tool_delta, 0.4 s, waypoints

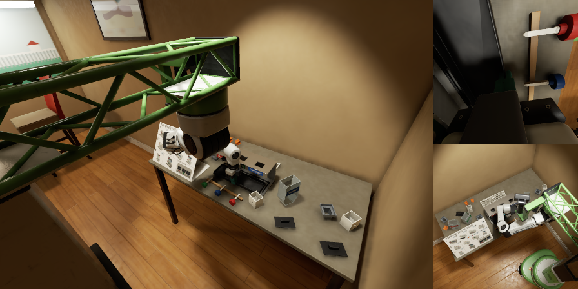R 39 852 854, 1 100 0, -62 0 -78, 2. Base. Camera 890, -4 55 83, 100 8 0

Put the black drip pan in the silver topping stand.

R501500509500499499512 B500500500
